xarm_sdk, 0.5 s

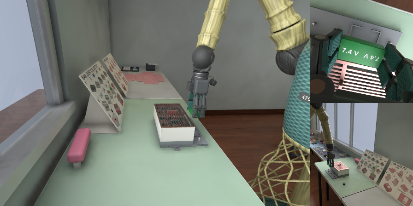R 527 -177 119, 0 0 -100, 2 100 0, 69. Base. Camera 797 507 426, -12 -92 -36, -99 11 4
arm.set_servo_cartesian([526.6, -176.6, 118.7, 179.8, 0.2, 178.8])
arm.set_gripper_position(525)
base.move(0.0, 0.0, 0.0)

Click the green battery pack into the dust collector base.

arm.set_servo_cartesian([525.0, -165.8, 65.3, 179.7, 0.2, 180.3])
arm.set_gripper_position(444)
base.move(0.0, 0.1, 0.0)
